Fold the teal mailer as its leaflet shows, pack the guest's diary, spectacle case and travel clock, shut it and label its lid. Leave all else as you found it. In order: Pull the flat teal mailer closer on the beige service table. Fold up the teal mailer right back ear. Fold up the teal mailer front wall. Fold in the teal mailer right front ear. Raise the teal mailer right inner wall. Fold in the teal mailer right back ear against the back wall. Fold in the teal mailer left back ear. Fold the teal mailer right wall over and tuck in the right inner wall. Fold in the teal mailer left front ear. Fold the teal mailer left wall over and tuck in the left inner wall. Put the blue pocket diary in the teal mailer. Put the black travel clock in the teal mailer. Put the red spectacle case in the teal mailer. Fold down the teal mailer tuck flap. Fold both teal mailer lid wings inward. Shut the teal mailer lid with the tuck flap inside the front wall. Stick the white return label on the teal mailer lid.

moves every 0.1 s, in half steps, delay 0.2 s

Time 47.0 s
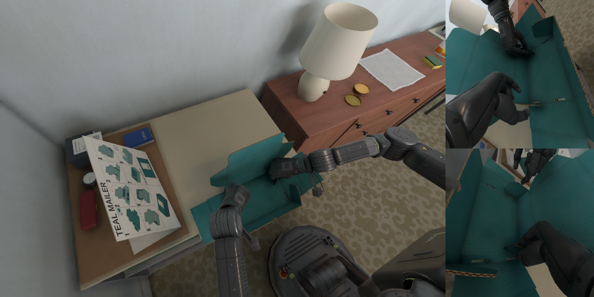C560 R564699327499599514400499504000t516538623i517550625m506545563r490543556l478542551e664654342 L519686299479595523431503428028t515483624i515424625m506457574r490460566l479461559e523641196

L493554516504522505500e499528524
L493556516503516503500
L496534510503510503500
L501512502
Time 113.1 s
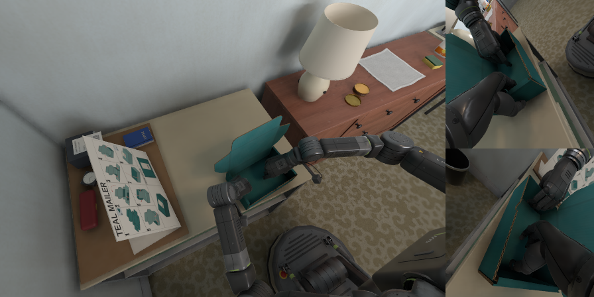C560 R564705333504598521407511465034t515513624i515582625m506544574r490540566l478539559e660656340 L526704310490599507418495443004t515460623i520442624m504440623r487439620l472437608e530673225

Ri502512500 L505506502497502497500t500491497i500504499m500501500r500501500l499500500
Ri502511500 L503498503497502493500t500501500i500499500m500499500r499499500l499499500
L501494504497502493500t500501500m500498500r499498500l499497500
L501484502499502492500t499500500i499498500m500497500r500497500l500497500
L500460500t500500499i499497500m500497500r500497500l500496500
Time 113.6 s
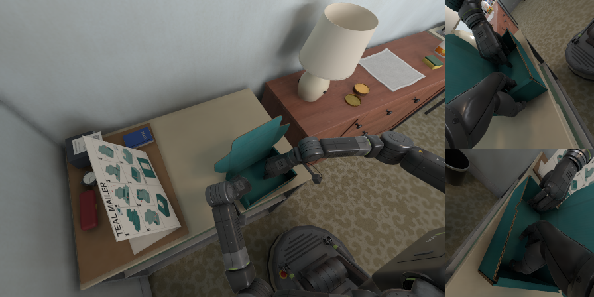C560 R564705333504598521407511465034t515513624i515582625m506544574r490540566l478539559e661656340 L526704310493600506418498443008t516463624i521441624m504440623r487439620l472437608e530672226

Ri502510500 L499432503497502497500t500505499i500493500m500494500r500494501l500494500
L496420500492500497500t500509499i501494501m500494501l500496500
L492426497487500494500t500510500m500496502r500497501
Ri502509500 L485456491489500494500t500506501m500500502l500499501
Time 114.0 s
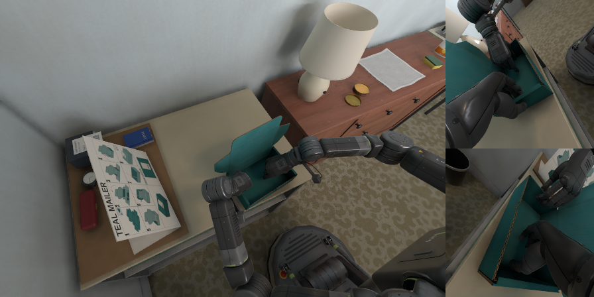C560 R564705333504598521407511465034t515513624i515582625m506544574r490540566l478539559e661656340 L526693310497600505417500444016t515467624i520436624m504435623r487434621l472432608e529670229

L482484488t500502501
L487496490t500499500i500499500m500501500
Ri502509501 Lt500499500
Ri502509501
